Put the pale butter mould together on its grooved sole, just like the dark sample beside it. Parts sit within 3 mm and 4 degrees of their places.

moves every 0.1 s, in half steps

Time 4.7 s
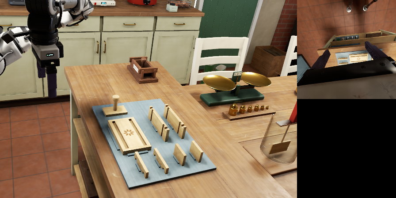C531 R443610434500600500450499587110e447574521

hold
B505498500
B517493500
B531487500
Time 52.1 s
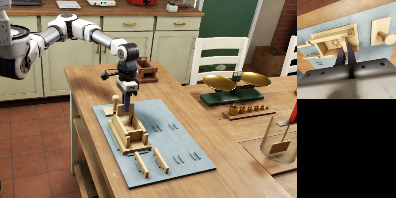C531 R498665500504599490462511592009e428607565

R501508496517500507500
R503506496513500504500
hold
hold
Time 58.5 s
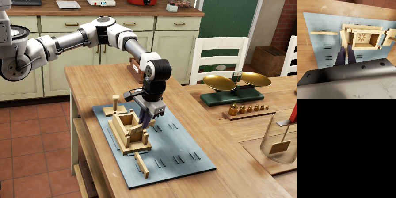C531 R514658467490598515442482579009e471598533

R473526524509558506500
R483526513504536503500
R493520507502516500500
R498512502500504500500
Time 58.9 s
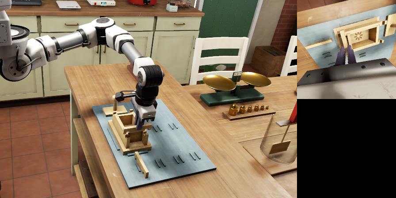C531 R511663470492598520461478590009e469599535

R500504500
R500500500500500500500
hold
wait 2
R500504500
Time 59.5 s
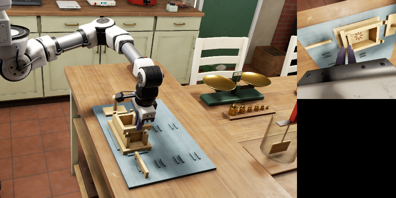C531 R511663470492598520461478590009e469599535

R500510500498500500500
R500512500
R500512500
R500512500
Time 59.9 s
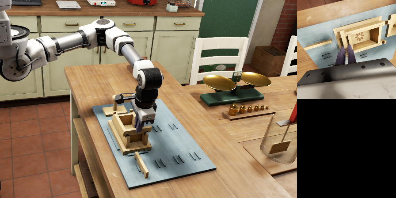C531 R511665470492598519461479590009e469601536

R500512500
R500510498
R501506496
R501504496496500499500
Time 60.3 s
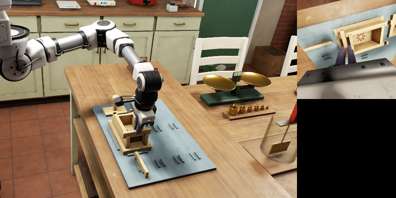C531 R511667469492598519462479590009e470602535

R500504500487500496500
R500506502479500492500
R499508504477500492500
R499508504481500493500
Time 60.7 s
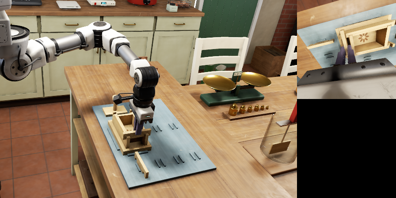C531 R511668470497600506461493592009e465605542

R499508504483500493500
R500506502489500494500
hold
hold
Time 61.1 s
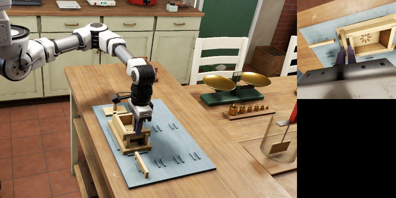C531 R510670470500600499461501592009e461608546

hold
R500500500500500500510
hold
hold
hold
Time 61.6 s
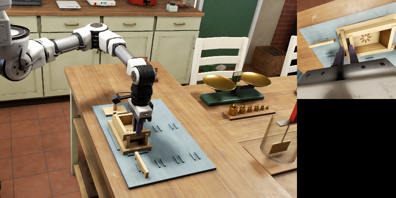C531 R510670470500600499461501592019e461608546

hold
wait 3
R500488500
R500474498500496500509
R502460490500484500500
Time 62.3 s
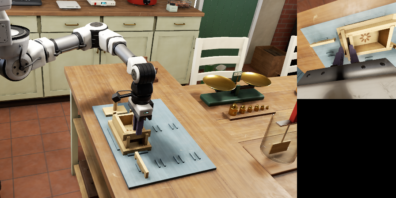C531 R511667470500600499460501592019e461607546

R504458480500466500500
R508470469500444502500
R511486459500424502500
R512496453500412500500
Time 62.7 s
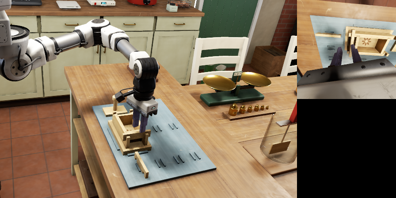C531 R512661464500600500430500571028e465602541

R511500449500410500500
R511506449500408500500
R511512449500408502500
R513530452500410502500
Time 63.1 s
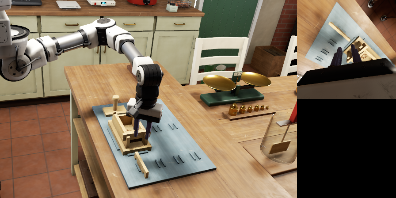C531 R515662454500600500401500514028e471599533

R511548453500416500500
R509564463500432500500
R507566475498452500500e517536483
R504552487498474500500
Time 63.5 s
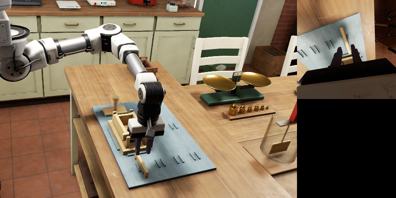C531 R516672446499600501405499468028e477603526

R501532496500490500500
R500514500
hold
hold
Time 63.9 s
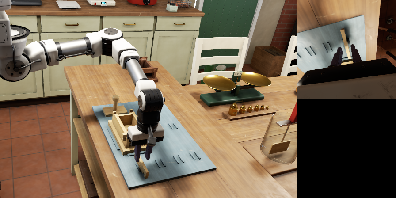C531 R517678445499600500408499461028e478606525

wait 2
R500514500
R500526500500500500472
R500524500
R500512500
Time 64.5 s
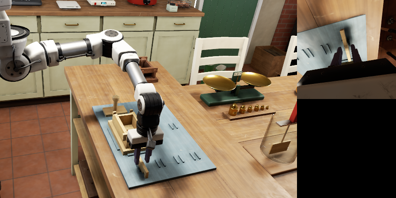C531 R517682446499600500408499461028e478607525

hold
hold
hold
hold
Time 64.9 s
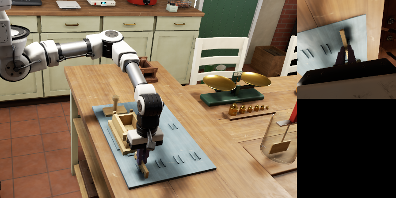C531 R517682445499600500408499461009e478608525

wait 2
R500486500
R500470500
R500444500
R498424502500498500500
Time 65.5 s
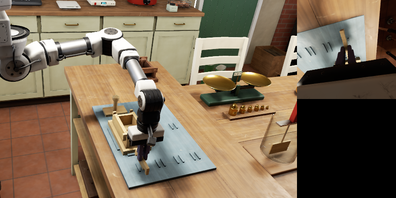C531 R517676445499600500408499461009e477605525

R496410513500490500500
R488412532500476502500
R477428561497454506500
R468448588494434509500
